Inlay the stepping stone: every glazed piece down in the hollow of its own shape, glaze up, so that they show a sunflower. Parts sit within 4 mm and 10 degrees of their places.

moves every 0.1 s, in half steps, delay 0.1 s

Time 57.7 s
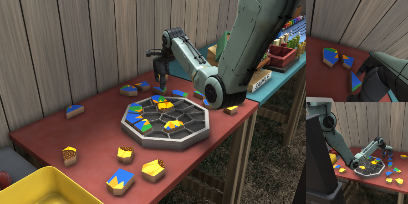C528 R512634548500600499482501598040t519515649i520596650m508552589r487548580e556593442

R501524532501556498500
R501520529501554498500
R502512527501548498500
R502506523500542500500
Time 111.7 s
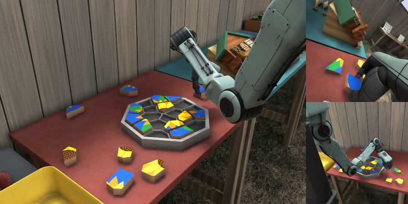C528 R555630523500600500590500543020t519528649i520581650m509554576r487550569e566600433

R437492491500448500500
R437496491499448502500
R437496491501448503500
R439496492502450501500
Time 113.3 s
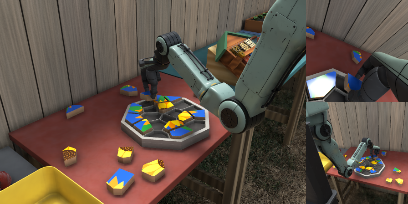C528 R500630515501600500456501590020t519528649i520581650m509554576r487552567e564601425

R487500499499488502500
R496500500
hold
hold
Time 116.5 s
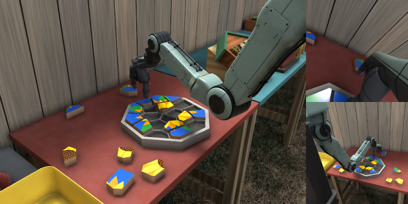C528 R489632529500600499450501587054t520506649i520606650m508553589r487548579e556596438

R460506586502510501500t500499500
R463512576502508501500
R470518566503506499500
R475524558503506499500
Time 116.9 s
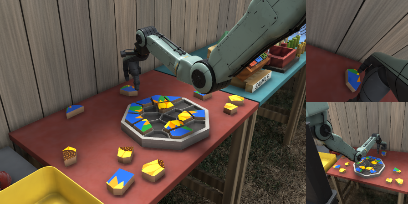C528 R480633548500600499456501590061t520502649i519610650m508553589r487548580e546583454

R481524540503506502500
R490522522
R497516508
R499504502
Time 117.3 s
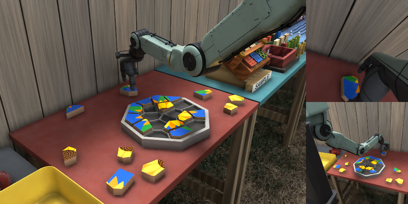C528 R475638558500600499459501591061t520502649i519610650m508553589r487548580e541575462

hold
hold
R500512500500502500500t500502500i500498500
R500522500t500505500i500494500
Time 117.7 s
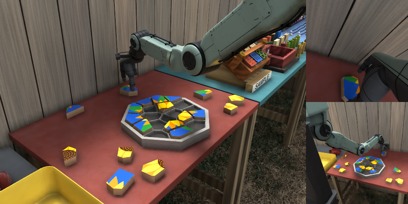C528 R475639558500600500459500591061t520502649i519610650m508553589r487548580e540574462

R500526500501502498500t500505500
R500524500t500505500i500494500
R500514500t500505500i500494500
Rt500505500i500494500
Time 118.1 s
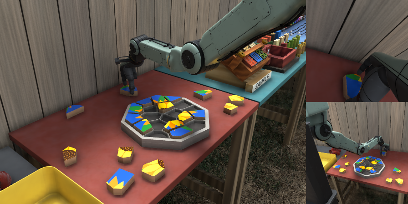C528 R475644558500600500461500592052t520507649i519604650m508553589r487548580e540573462

Rt500505500i500495500
Rt500505500i500499500
Rt499503500i500497500
Rt500509500i501490500m500500498r500501497
Rt501515499i502482499m500500496r500500496
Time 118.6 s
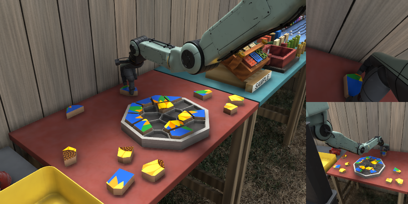C528 R475644558500600500461500592045t519512649i519600650m508553589r487548580e540573462

Rt502518498i502481498
Rt501520498i501481498m500500496r500500497
Rm500500496r500500497
R500494500i502481498m500500496r500500497
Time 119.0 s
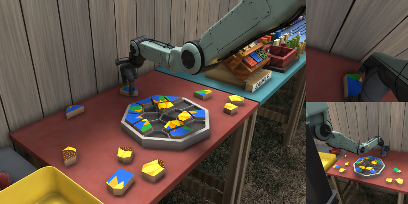C528 R475644558500600500461500592043t520513649i519598650m508553584r487549575e540573462

R500484500m500500496r500500497
R503462499m500500496r500501497
R507446493500498500500
R518446479500490500500m500500497r500501497
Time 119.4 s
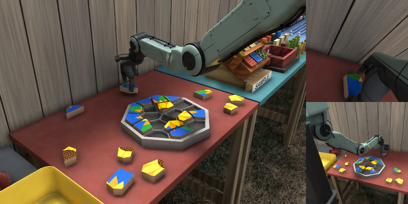C528 R476639558500600501460500592044t520513649i520598650m508553579r487549571e540574461

R528456463498484499500
R541468448498480499500m500501498r500501498
R549478439498474499500
R556486431497470501500r500502499
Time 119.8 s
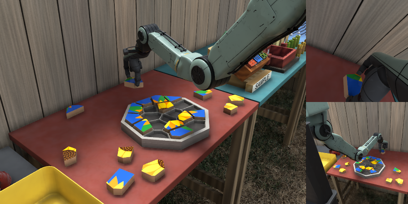C528 R483630549500600501449500586044t520513649i520598650m508553576r487550569e547583455

R562490421497468501500
R569494411498464499500
R573496409498462499500
R573496409498462499500
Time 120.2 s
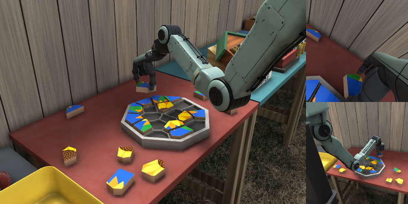C528 R497628531500600501429499570044t520513649i520598650m508554576r487552568e559595442

R573498409498462499500
R573500409497462498500
R573502409497462498500
R571504410496462500500
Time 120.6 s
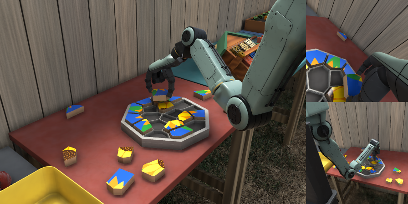C528 R513628511500600502412499547044t520513649i520598650m508554576r487552568e571602428

R571506410496462500500
R573506409497462498500
R571508408498462499500t502519499i501481498
R569508411498462499500
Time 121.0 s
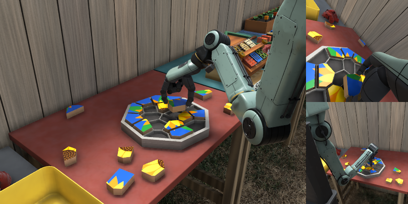C528 R528629491500600501402499520044t520513649i520598650m508554576r487552568e578605414

R562508421497466498500
R551506435497472498500
R533504459497482498500
R516502482497492498500
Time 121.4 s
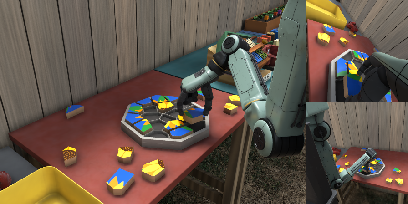C528 R541630474499600501400499497044t521512649i519597650m508554576r487552568e582606402

R506500494
hold
hold
R499506497500494500500
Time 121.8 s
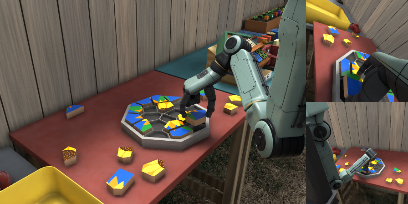C528 R542630473500600500400500495044t521512649i519597650m508554576r487552568e582606401

R499512497500492500500
R498516499
R500518500500498500500
R501516498t500519498
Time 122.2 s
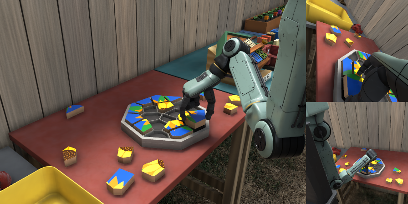C528 R542633473500600500400500492044t521512649i519597650m508554576r487552568e582606401

R501512498
R500506500
hold
hold
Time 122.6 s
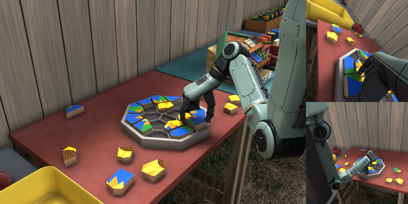C528 R542636473500600500400500491044t520513649i519597650m508554576r487552568e582606400

hold
R500502500t500510499i501490499
Rt501500500i500499500
Rt500499500i500501500
Ri500501500
Rt499500500i500502500
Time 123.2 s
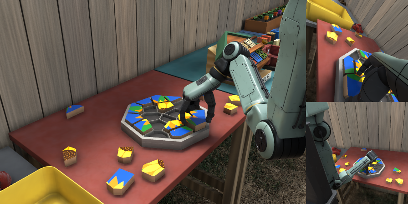C528 R542636473500600500400500491047t521510649i519598650m508554576r487552568e582606400

Rt500499500
R498498499t500496500i500507500m500500501r500500501
R494496501t500494500i501511500m500499506r500498505
R481490507501504498500t499496500i500508500m500498509r500497508
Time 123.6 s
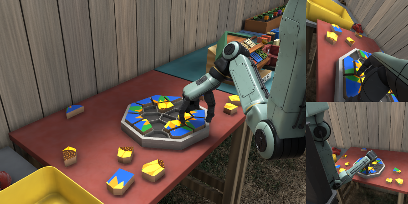C528 R541635473500600500400500491051t520508649i519603650m508554577r487552568e582606400

R462488511500508500500i500502500m500498509r500497508
R435490520500512500500i500499500m500500507r500499506
R413492528500516500500r500500504
R400492531500518500500m500501503
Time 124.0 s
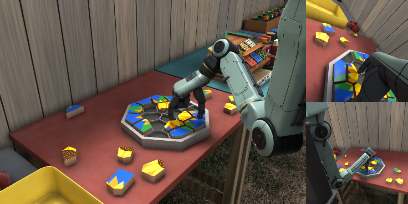C528 R531633476501600500400501498055t519505649i519607650m508552587r487549578e582606403

R393494534501520503500
R393494534501520503500
R393494534501520503500
R393494534501520503500
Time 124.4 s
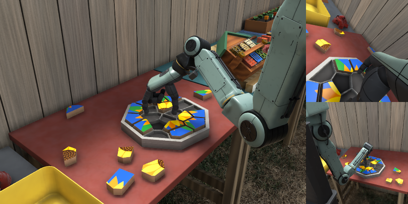C528 R507632484501600499401502513055t519505649i519607650m508553589r487549579e576605413

R393496534502520501500
R393498534503522502500
R392498535502522504500
R392498535501520503500
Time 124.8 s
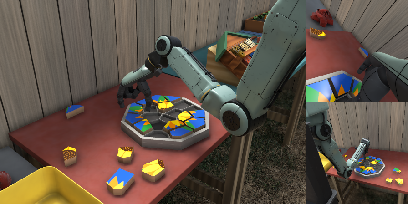C528 R484632491501600499404502529055t519505649i519607650m508553590r487549579e565602423

R393500534502520501500
R393502534503520502500
R393504534503520502500
R395510535501520503500
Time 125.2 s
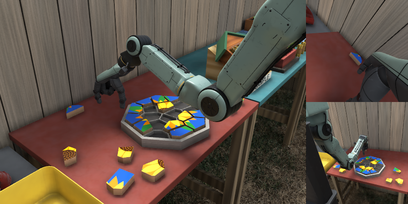C528 R460632499501600499410502543055t519505649i519607650m508553590r487549579e551596432

R397516534501520503500
R410518530503518502500
R422518526503514502500
R428518523503514502500
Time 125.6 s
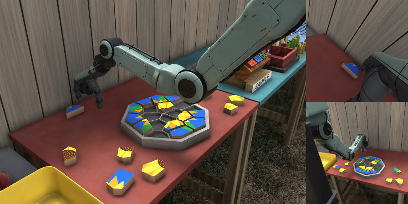C528 R439636506501600499416502555055t519505649i519607650m508553590r487549579e534585439

R437514521502514501500
R445510519502512501500
R453508518501508503500
R468504513501506503500
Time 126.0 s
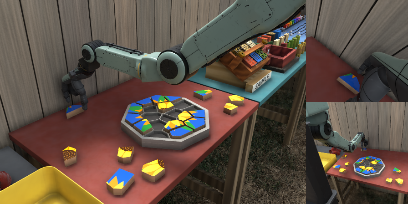C528 R425639510501600499422501562055t519505649i519607650m508553590r487549579e522573445

R484500506502504501500
R495500504
hold
hold
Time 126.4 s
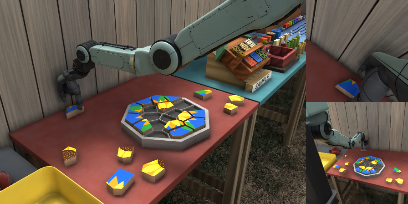C528 R421639511500600499423501564055t519505649i519607650m508553590r487549579e517567447

hold
hold
R503502499i500499500
R503506499502500501500t500503500i500495500
R500508500t500504500i500495500
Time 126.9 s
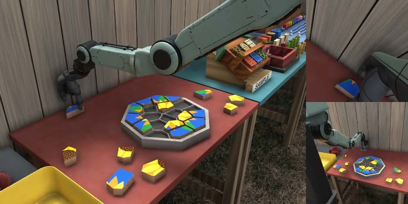C528 R422639512500600500423500564055t519505649i519607650m508553590r487549579e517567447

R500508500500502500500i500495500
R500508500t500504500i500495500
R500510500t500504500i500495500
R500510500i500495500
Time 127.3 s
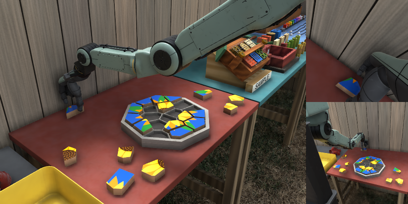C528 R422641512500600500424500565048t519509649i519601650m508553590r487549579e517567447

R500510500t500504500i500495500
R500510500t500504500i500495500
R500510500t500504500i500495500
R500508500t500504500i500495500
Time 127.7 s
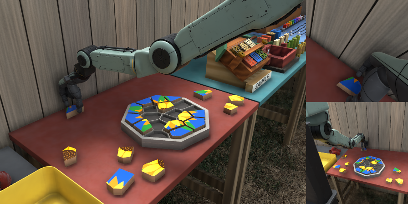C528 R422643512500600500424500565040t519514649i519594650m508553590r487549579e516566447

R500504500t500504500i500495500
Rt500504500i500495500
Rt500504500i500495500
R500500500t500504500i500495500
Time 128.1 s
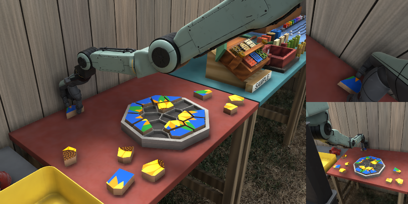C528 R422645512500600500424500565033t519519649i520588650m508553589r487549579e516566447

Rt500505500i500495500
Rt500505500i500495500
Rt500505500i500495500
Rt500505500i500499500
